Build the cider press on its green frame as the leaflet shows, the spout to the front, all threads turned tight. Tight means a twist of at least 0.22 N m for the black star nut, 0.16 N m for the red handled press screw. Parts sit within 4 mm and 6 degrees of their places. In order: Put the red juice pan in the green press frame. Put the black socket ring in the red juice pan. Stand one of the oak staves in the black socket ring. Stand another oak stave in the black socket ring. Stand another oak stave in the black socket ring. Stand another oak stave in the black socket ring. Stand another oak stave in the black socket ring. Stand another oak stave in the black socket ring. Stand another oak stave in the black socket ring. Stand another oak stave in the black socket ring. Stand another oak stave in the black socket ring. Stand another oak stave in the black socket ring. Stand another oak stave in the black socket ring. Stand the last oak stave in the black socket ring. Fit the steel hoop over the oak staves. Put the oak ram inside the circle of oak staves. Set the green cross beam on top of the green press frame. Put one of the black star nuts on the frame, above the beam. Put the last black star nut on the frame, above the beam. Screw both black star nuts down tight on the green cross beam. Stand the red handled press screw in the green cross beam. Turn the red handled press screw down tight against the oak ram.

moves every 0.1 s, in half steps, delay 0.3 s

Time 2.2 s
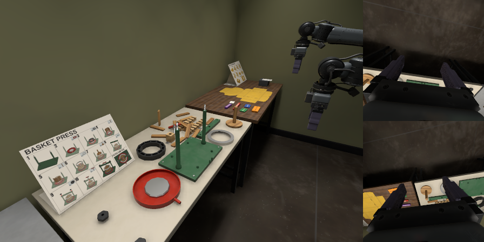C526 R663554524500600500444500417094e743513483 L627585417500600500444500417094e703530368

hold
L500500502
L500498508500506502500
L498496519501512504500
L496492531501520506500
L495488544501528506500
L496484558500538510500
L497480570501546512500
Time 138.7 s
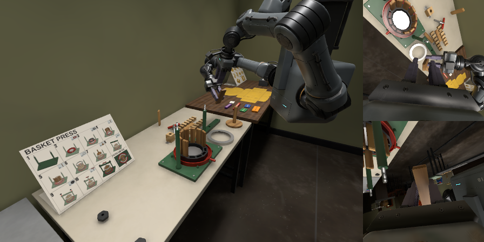C526 R552587505530557424595491530028e595548607 L543555484486592537487461591030e575499384

R499494494 L508500500502496498500
hold
hold
L496518511
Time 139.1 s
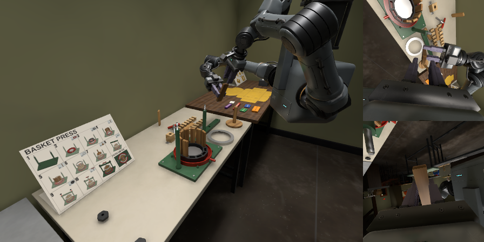C526 R552578494532546417593500536028e591550605 L555555484483589542468455583030e575501379

L492538522502502500500
L491544524e479510517
R500500500 L492538520
L496524511
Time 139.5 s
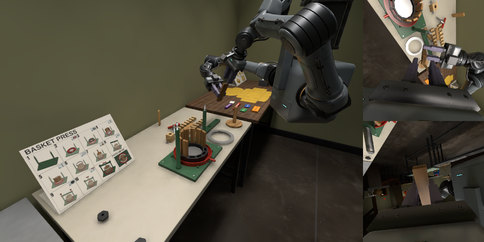C526 R552578494532546417593500536028e591550605 L555556485484589542468455583030e574501380

hold
hold
L500500498500500500470
hold
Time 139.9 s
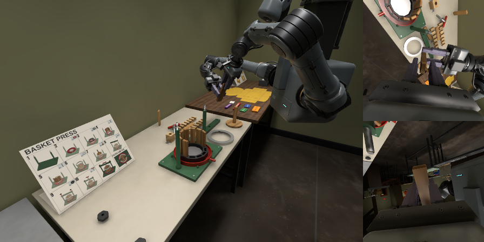C526 R552578494532546417593500536028e591550605 L553564489484589543468454583030e570503384

L500500500
hold
hold
hold
R500500500500498500517
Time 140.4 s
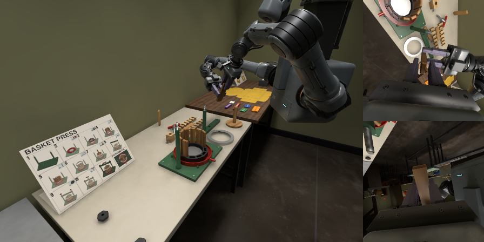C526 R552578494532546417593500536028e591550605 L553564489484589543468454583020e570503383

hold
hold
hold
hold
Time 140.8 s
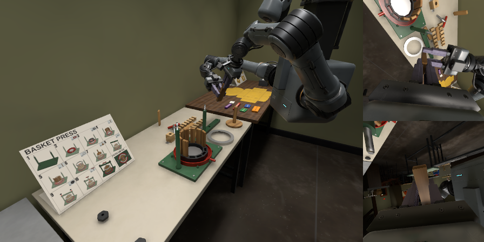C526 R552578494532546417593500536028e591550605 L553564489484589543468454583011e570503384

hold
R497500505
R487496523502500502500
R475498544509500504500 L500502498500498498500
R464520551520500508500 L495514487499492494500
